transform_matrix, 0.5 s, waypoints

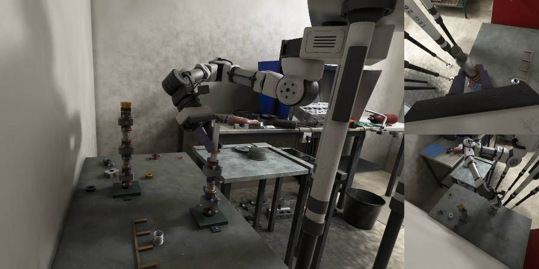R 398 277 987, -70 11 -71, 17 99 -1, 30. Base. Camera 159 811 1167, 45 -86 -25, -88 -48 8
matrix: -0.695 0.167 -0.699 0.398 0.122 0.986 0.114 0.277 0.708 -0.006 -0.706 0.987; gripper: 0.030
base: 0.000 0.000 0.000

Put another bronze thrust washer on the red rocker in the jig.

matrix: -0.697 0.167 -0.697 0.398 0.121 0.986 0.115 0.276 0.707 -0.004 -0.707 0.959; gripper: 0.000
